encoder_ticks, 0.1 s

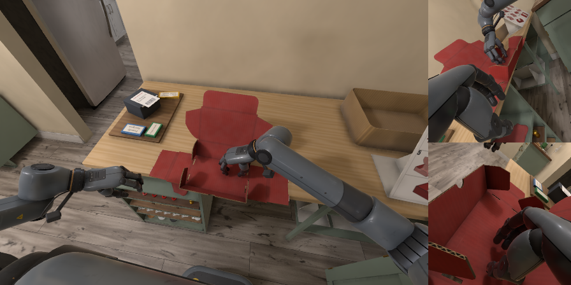R joints 35 37 -53 108 66 -62 -25, 478 18 826, -1 0 -100, 8 100 0, 31, tips 17 22 124, 26 69 125, 6 70 124, -13 40 66. L joints -61 85 8 115 -17 37 57, 323 329 859, 18 -28 -94, -51 79 -33, 34, tips 17 -21 124, 26 -72 124, 6 -72 125, -13 -40 66. Torso joints 658. Base. Head 12 50. Camera 126 16 1408, 63 13 -77, 21 -98 0
2451,2466,1447,3278,2794,1343,1768,31,17,22,124,26,69,125,6,70,124,-13,40,66,1358,3011,2142,3358,1853,2468,2701,34,17,-21,124,26,-72,124,6,-72,125,-13,-40,66,658,0,0,2048,2183,2617

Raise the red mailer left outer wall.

2444,2469,1446,3279,2788,1349,1770,23,17,26,124,26,66,125,6,65,124,-13,41,67,1390,2901,2064,3323,1848,2461,2629,34,17,-21,124,26,-73,125,6,-72,125,-13,-41,66,659,0,0,2048,2183,2617
